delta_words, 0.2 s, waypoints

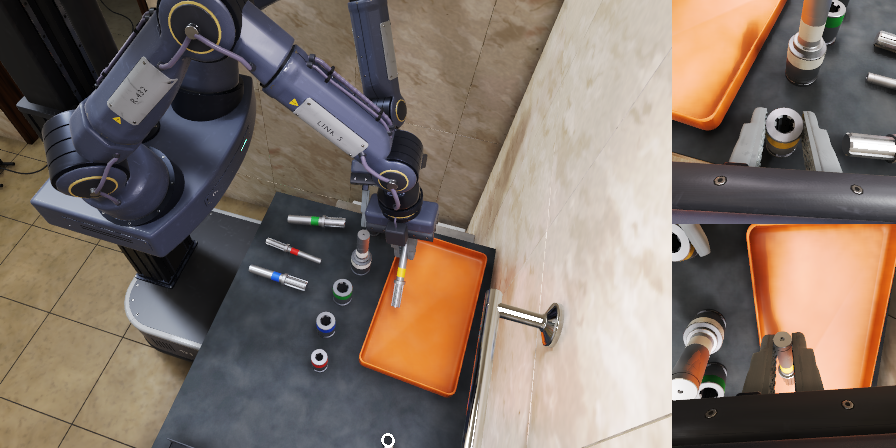R 126 742 436, 16 98 -8, 93 -18 -32, 13. L 80 808 540, -9 58 -81, -99 0 11, 29. Camera 844, 0 83 55, 100 0 0

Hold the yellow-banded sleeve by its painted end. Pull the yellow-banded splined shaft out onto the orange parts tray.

R right 5 down 14 near 17 tipnear 8 ccw 2 tipleft 5 close 13 L tipaway 0 close 29
